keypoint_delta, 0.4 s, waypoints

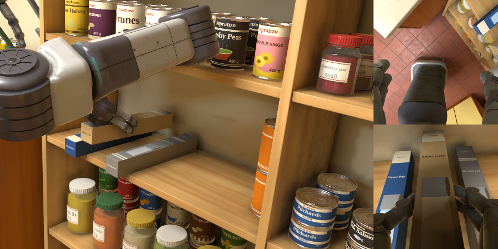R -146 383 1126, 53 59 61, 75 -1 -66, 44, tips 0 -31 145, 12 30 146, -12 30 147. L -464 157 1011, 0 100 0, 99 0 10, 126, tips 0 75 145, 12 -74 147, -12 -74 147. Camera 1279, 3 31 95, 100 -9 0

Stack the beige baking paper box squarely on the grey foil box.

R551504471516494491493494509t500513497i500491498m500489498 L500500499501499501501500501
